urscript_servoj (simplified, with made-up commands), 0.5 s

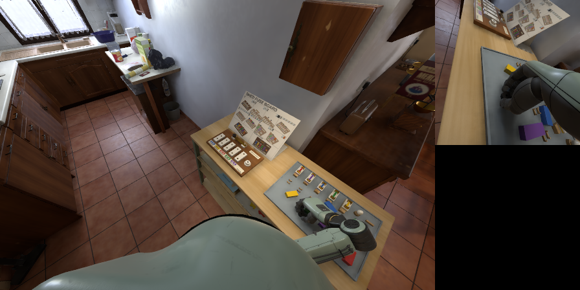R joints 57 12 104 38 -104 -66, 430 -307 848, 0 0 -100, 93 38 0, 17, tips 20 39 149, 31 76 150, 8 75 149, -14 49 73. Torso joints 637. Base. Camera 104 24 1614, 62 21 -76, 32 -95 0
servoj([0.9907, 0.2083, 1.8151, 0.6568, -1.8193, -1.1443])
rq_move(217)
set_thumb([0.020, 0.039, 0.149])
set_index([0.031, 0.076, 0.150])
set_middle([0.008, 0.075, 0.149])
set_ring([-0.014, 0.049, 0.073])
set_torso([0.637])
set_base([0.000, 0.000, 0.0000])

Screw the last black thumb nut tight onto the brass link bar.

servoj([0.9884, 0.2270, 1.8566, 0.6665, -1.8655, -1.1042])
rq_move(249)
set_thumb([0.021, 0.053, 0.144])
set_index([0.030, 0.069, 0.148])
set_middle([0.008, 0.069, 0.147])
set_ring([-0.014, 0.051, 0.068])
